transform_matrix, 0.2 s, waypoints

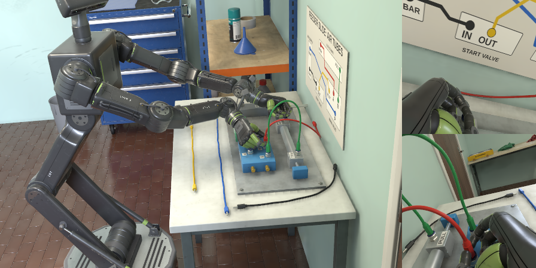R 691 -112 889, 81 -10 -58, -6 -99 8, 0, tips 23 36 104, 19 58 107, 7 45 63, -10 43 56, -22 42 51. L 753 103 886, 41 -72 -56, -88 -46 -6, 0, tips 20 -42 104, 20 -50 106, 7 -45 62, -10 -43 56, -22 -42 51. Base. Camera 766 -1785 1802, -17 87 -46, 99 15 -8
right matrix: 0.582 -0.064 0.811 0.691 0.031 -0.994 -0.101 -0.112 0.813 0.084 -0.577 0.889; gripper: 0.000; thumb: 0.023 0.036 0.104; index: 0.019 0.058 0.107; middle: 0.007 0.045 0.063; ring: -0.010 0.043 0.056; little: -0.022 0.042 0.051
left matrix: 0.217 -0.885 0.412 0.753 -0.524 -0.462 -0.716 0.103 0.824 -0.061 -0.563 0.886; gripper: 0.000; thumb: 0.020 -0.042 0.104; index: 0.020 -0.050 0.106; middle: 0.007 -0.045 0.062; ring: -0.010 -0.043 0.056; little: -0.022 -0.042 0.051
base: 0.000 0.000 0.000

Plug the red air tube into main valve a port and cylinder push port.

right matrix: 0.602 -0.066 0.796 0.689 0.020 -0.995 -0.097 -0.111 0.798 0.074 -0.598 0.873; thumb: 0.020 0.056 0.092; index: 0.023 0.038 0.093; middle: 0.007 0.045 0.062; ring: -0.010 0.041 0.057; little: -0.021 0.042 0.051
left matrix: 0.236 -0.885 0.401 0.753 -0.530 -0.464 -0.710 0.104 0.815 -0.045 -0.578 0.871; thumb: 0.021 -0.061 0.091; index: 0.024 -0.032 0.092
